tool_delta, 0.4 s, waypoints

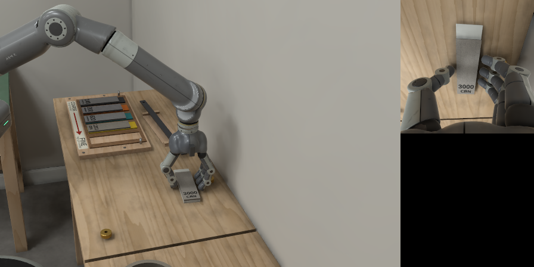R -4 883 1342, 1 100 0, 98 -1 22, 57, tips 0 -41 176, 30 40 178, 0 39 178, -30 39 178. Base. Camera 911, 2 47 88, 100 -4 0

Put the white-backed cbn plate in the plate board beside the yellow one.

R500500507500500500501t500500500i500500500m500500500r500500500 B500500500
